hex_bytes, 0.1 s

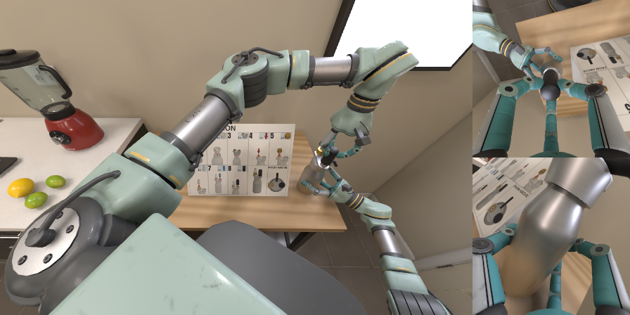R 315 531 396, -71 -3 70, 70 2 71, 62, tips 0 -63 146, 16 21 143, -18 22 143. L 300 347 351, 0 100 0, -95 0 -30, 26, tips 0 20 146, 19 -11 146, -19 -11 145. Base. Head 33 47. Camera 1426, 0 73 68, 100 0 0

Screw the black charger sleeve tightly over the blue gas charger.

800800800800800800AA68008008008008008008008008008008008007FF802A94EAD800800800800800800800800800800800800800800
